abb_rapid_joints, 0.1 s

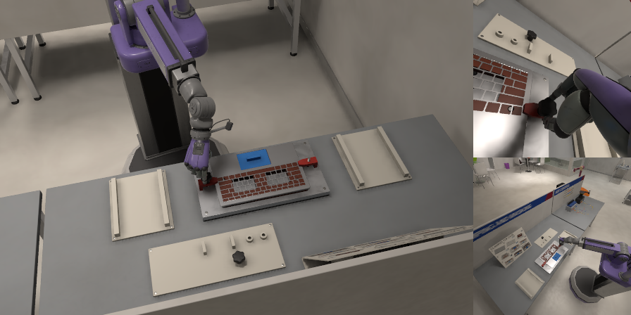R joints -6 79 28 -28 -52 51, 651 13 86, 1 1 -100, 85 -53 0, 10, tips 9 25 121, 17 68 123, 7 33 71, -8 28 65, -17 31 57. Torso joints 701. Base. Camera 1583 -179 1283, -62 20 -76, 36 93 -4
MoveAbsJ [-6.5,79.3,28.1,-27.9,-51.6,50.6], vmax, fine, tool0;
g_MoveTo 10.3;
Set_thumb [8.9,24.8,121.3];
Set_index [16.6,67.7,123.0];
Set_middle [6.7,32.5,70.6];
Set_ring [-8.1,28.3,65.1];
Set_little [-16.7,30.8,56.5];
Set_torso [700.5];
Set_base [0.0,0.0,0.0];

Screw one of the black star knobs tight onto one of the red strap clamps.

MoveAbsJ [-7.4,79.5,34.9,-30.3,-55.1,56.5], vmax, fine, tool0;
g_MoveTo 0.0;
Set_thumb [23.6,54.7,109.3];
Set_index [20.3,36.8,113.0];
Set_middle [6.7,32.7,70.5];
Set_ring [-8.3,28.4,63.8];
Set_little [-16.0,31.1,58.0];
